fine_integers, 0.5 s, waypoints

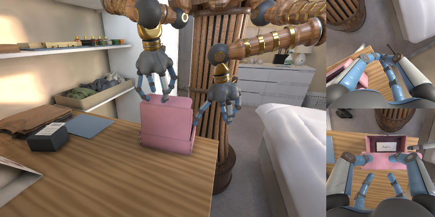R 662 -145 1030, -25 -2 -97, 63 76 -18, 70, tips 0 -44 179, 44 0 179, 0 45 179, -45 0 179. L 540 134 904, -9 25 -96, -33 91 26, 130, tips 0 10 179, 13 -1 181, 0 -140 161, -13 0 181. Base. Camera 1193 98 1235, -84 -35 -42, -38 92 -1
66193,-14502,103007,-10096,-27294,1575,6993,0,-4437,17905,4440,29,17885,13,4516,17909,-4477,-27,17899,54036,13371,90395,5314,-30211,-4062,13030,0,1022,17864,1289,-57,18066,-11,-13968,16068,-1293,-32,18056,0,0,0

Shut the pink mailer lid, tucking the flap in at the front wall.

68175,-10928,102793,-10053,-27207,1561,6976,0,-4430,17892,4438,29,17936,13,4433,17880,-4523,-15,17926,54091,13427,90435,5316,-30214,-4055,12962,0,973,17852,960,-26,17940,-11,-14019,16022,-1015,6,17855,9,4,0
